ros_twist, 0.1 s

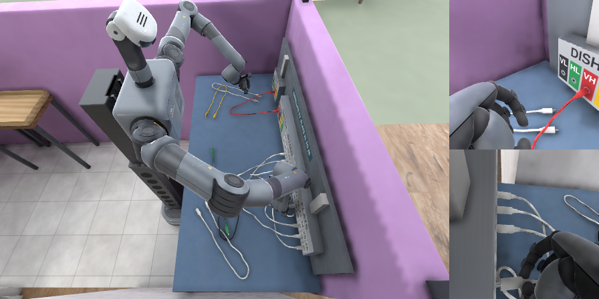R 579 -300 64, 41 11 -90, -48 -82 -31, 0, tips 15 40 106, 25 55 109, 6 45 64, -14 43 56. L 445 373 138, 38 -13 -91, -12 -99 9, 6, tips 17 -31 108, 25 -62 109, 6 -44 75, -13 -41 67. Base. Camera 334 -569 984, -3 53 -85, 100 -1 -4

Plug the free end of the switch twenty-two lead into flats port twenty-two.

right_twist: {linear: {x: 0.017, y: 0.006, z: 0.004}, angular: {x: 0.00, y: 0.00, z: 0.00}}
right_gripper: {position: 0.000}
right_thumb: {thumb_x: 0.000, thumb_y: 0.000, thumb_z: 0.000}
right_index: {index_x: 0.000, index_y: 0.000, index_z: 0.000}
right_middle: {middle_x: 0.000, middle_y: 0.000, middle_z: 0.000}
right_ring: {ring_x: 0.000, ring_y: 0.000, ring_z: 0.000}
left_twist: {linear: {x: 0.000, y: 0.000, z: 0.000}, angular: {x: 0.00, y: 0.00, z: 0.00}}
left_gripper: {position: 0.006}
left_thumb: {thumb_x: 0.000, thumb_y: 0.000, thumb_z: 0.000}
left_index: {index_x: 0.000, index_y: 0.000, index_z: 0.000}
left_middle: {middle_x: 0.000, middle_y: 0.000, middle_z: 0.000}
left_ring: {ring_x: 0.000, ring_y: 0.000, ring_z: 0.000}
cmd_vel: {linear: {x: 0.000, y: 0.000}, angular: {z: 0.00}}
